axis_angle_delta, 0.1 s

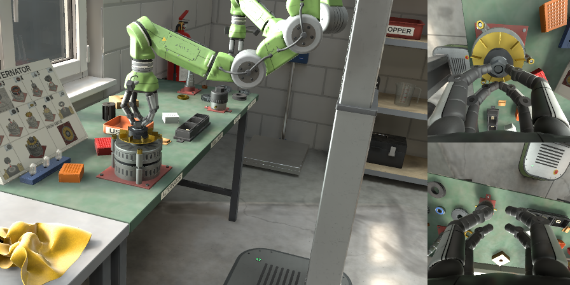R 398 -413 241, 0 0 -100, -24 97 0, 23, tips 18 -19 146, 18 20 147, -18 19 146, -18 -19 147. L 476 286 165, 0 0 -100, 100 4 0, 18, tips 18 16 146, 18 -18 146, -18 -5 146, -18 5 146. Base. Camera -118 1477 614, 27 -89 -36, -94 -32 8

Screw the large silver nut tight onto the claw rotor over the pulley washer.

right position: 0.0 0.0 0.0; gripper: 2.3; thumb: 0.0 0.0 0.0; index: 0.0 0.0 0.0; middle: 0.0 -0.1 0.0; ring: 0.0 0.0 0.0
left position: -0.2 0.1 0.1; rotation: 0.04 0.01 -1.00 6.3; gripper: 0.3; thumb: 0.0 -1.9 -0.9; index: 0.0 2.7 -1.3; middle: 0.0 2.8 -1.8; ring: 0.0 -2.8 -1.8
base: 0.0 0.0 0.0
